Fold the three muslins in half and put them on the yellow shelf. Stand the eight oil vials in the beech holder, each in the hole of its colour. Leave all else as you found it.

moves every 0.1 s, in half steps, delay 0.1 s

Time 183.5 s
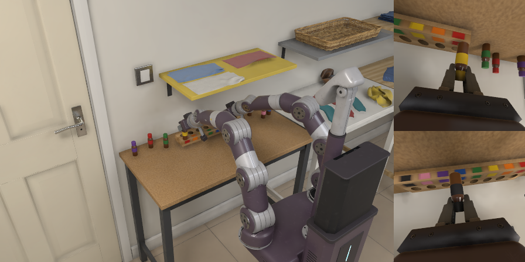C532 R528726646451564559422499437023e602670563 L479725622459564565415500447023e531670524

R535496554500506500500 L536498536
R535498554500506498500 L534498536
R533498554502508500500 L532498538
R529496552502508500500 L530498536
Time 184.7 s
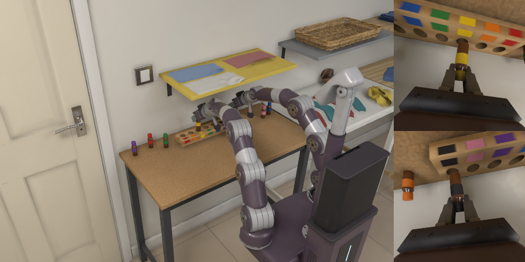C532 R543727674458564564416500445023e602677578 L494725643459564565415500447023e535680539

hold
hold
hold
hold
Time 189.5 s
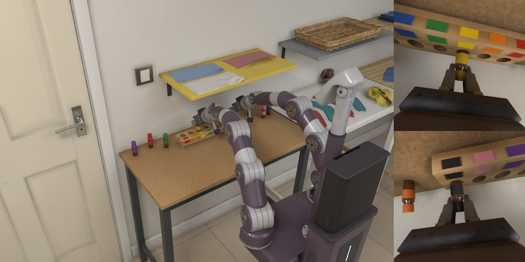C532 R543735675458564564416500446023e602679579 L493733645459564565415499447022e534683541

R500504498 L500504498
R500506498 L500506498
R500498500 L500498498
hold
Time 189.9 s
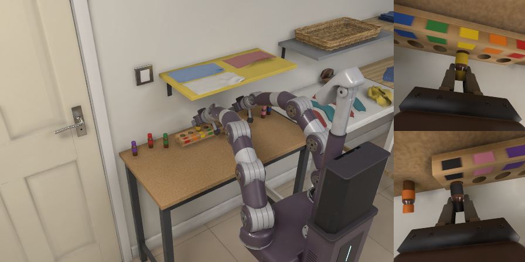C532 R543735674458564564416500446023e602679579 L493733644459564565415499447022e534683541

hold
hold
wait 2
R500498498500500500515 L500498498500500500515
R500498498500500500510 L500498498500500500511
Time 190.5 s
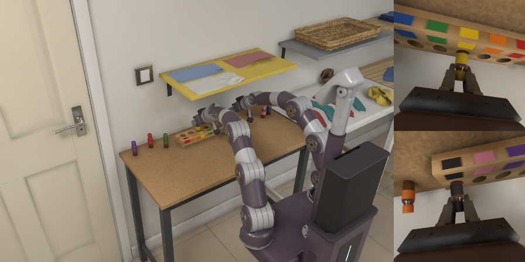C532 R543735675458564564416500446028e602679579 L493733645459564565415499447022e534683541

hold
hold
R502496494 L502496494
R507492490 L507492490
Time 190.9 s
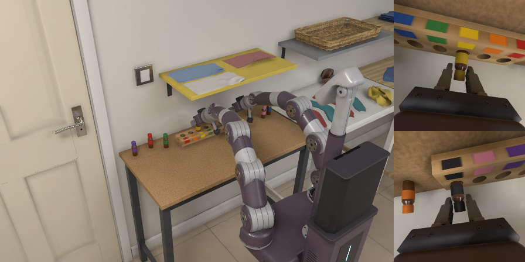C532 R543735674458564564416500446033e602678579 L493733644459564565415499447033e534683541

R511484483 L511484483
R517474473 L517476473
R522470467 L522470465
R522470465 L522470463
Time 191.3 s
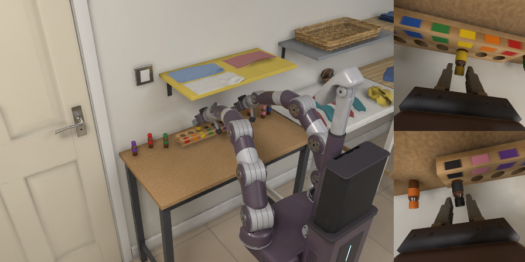C532 R547730669458564565416500446033e605674574 L496728639459564565415499447033e536678535

R518476471 L518476471
R513482479 L513482481
R507490488 L507490488
hold
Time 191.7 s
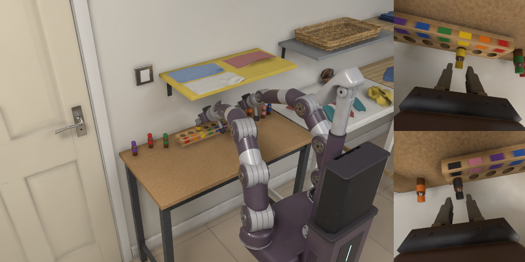C532 R550727665458564564416500446033e608671570 L499725635459564565415499447033e538674531

hold
hold
R508498500 L494498494
R518498501 L489498487500500500504
R532498504 L475498477
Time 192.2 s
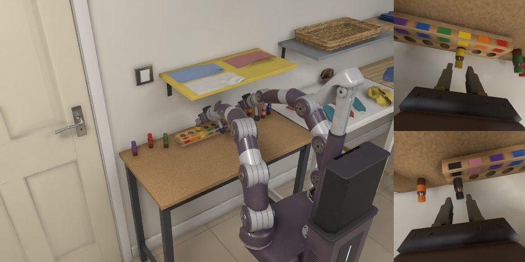C532 R551727665458564564416500446033e609671569 L498725634459564565415499447033e538673530

R546498506 L464500466500500500503
R558498509 L454500460
R568498509500500500505 L448500455
R568498511 L446498455
